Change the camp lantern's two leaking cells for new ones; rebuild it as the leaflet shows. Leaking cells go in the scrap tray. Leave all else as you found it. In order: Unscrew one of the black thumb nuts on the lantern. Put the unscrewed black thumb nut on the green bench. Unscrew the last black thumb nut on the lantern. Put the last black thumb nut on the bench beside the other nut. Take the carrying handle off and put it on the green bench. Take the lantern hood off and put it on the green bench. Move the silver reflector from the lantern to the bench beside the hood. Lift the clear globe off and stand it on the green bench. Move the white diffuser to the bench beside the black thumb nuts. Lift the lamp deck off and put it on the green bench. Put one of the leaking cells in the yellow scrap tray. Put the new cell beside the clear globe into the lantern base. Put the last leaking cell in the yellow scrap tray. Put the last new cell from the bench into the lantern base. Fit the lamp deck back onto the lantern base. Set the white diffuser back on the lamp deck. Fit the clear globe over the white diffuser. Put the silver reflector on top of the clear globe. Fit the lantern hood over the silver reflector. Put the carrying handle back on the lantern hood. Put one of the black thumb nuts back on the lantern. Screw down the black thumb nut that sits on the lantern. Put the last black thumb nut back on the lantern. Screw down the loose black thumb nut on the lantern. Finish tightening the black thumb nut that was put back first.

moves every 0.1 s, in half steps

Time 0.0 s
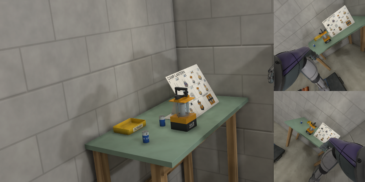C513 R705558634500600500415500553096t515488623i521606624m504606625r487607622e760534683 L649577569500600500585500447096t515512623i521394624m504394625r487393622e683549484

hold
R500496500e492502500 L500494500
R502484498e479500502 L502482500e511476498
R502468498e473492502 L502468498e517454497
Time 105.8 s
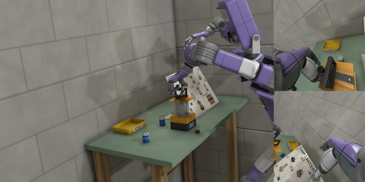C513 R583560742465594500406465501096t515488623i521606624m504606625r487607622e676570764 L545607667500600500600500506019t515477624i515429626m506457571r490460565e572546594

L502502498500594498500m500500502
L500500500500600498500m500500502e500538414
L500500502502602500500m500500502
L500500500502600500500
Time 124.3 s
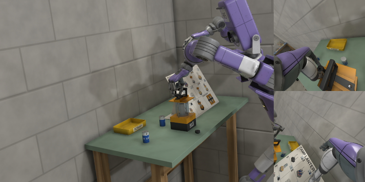C513 R582560742466594501406466501096t515488623i521606624m504606625r487607622e676570764 L545606667500600501596500529010t515471624i515437625m507456563r490458556e574542600

hold
L500488500
L501476496
L502472482500502500500
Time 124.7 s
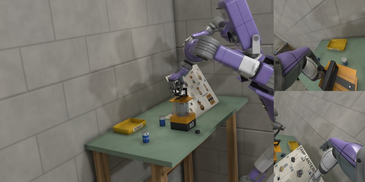C513 R582560742465594500406465501096t515488623i521606624m504606625r487607622e676570764 L545604667500600500596500529010t515471624i515437625m507456563r490458556e575541600

L504480464500506500500e496506452
L505504440500514500500
L506532424500524500500
L505558429500528500500
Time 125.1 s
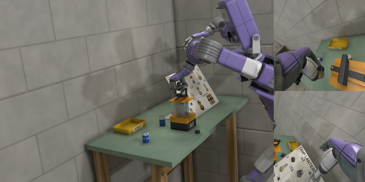C513 R582560742465594500406465501096t515488623i521606624m504606625r487607622e676570764 L546604655500600500598500519010t515471624i515437625m507456563r490458556e575543585

L505578446500526500500
L504592464500522500500
L503600478500516498500e487554473
L500602490e482554496
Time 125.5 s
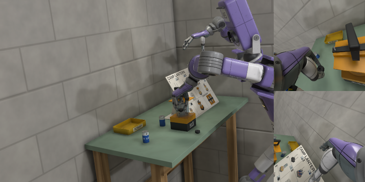C513 R583560742465594500406465501096t515488623i521606624m504606625r487607622e676570764 L547621646500600500600500503010t515471624i515437625m507456563r490458556e573555573

L498600498e479554510
L500598500e480556516
Re500500500 L500594500e483558515
L500574500e488548510
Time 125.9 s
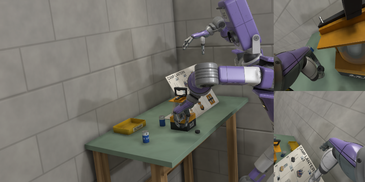C513 R583560742465594500406465501096t515488623i521606624m504606625r487607622e676570764 L547645646500600500600499502010t515471624i515437625m507456562r490458556e568567576

L500552500t501482494m500499500r499499500e492534507
L500532500e496524507
L500520500e498512502
hold
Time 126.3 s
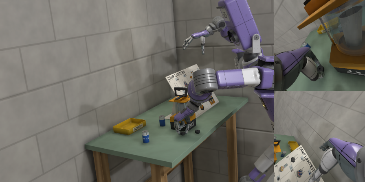C513 R583560742465594501406465501096t515488623i521606624m504606625r487607622e676569764 L547653646500600501600500502010t515471624i515437625m507455562r489457556e567572577

L500504500
hold
hold
Lt500487496i502513496
Lt500495499i501505499
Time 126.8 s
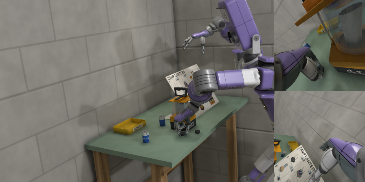C513 R583560742465594500406465501096t515488623i521606624m504606625r487607622e676570764 L547654646500600501600500502010t515471624i515437625m507455562r489457556e567573577

Lt500501500i500499500
Lt500501500i500499500
Lt500502500i500498500
Lt500502500i500498500
L500500500t500505500i500495500m500501502r500501501
Li500495500m500501505r500501505
